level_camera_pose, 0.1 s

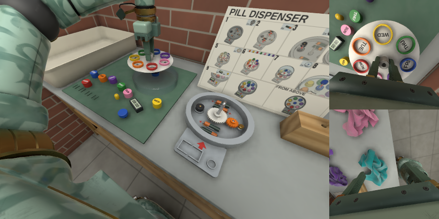R 543 111 -195, 0 100 0, -52 0 -85, 110. L -61 208 470, 0 100 0, 32 0 95, 25. Base. Head 32 50. Camera 329, 0 77 64, 100 0 0
R636528201500600500448500415110 L485552368500600500532500595025 B500500500 E500500

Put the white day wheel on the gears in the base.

L494551358500600500546500589000
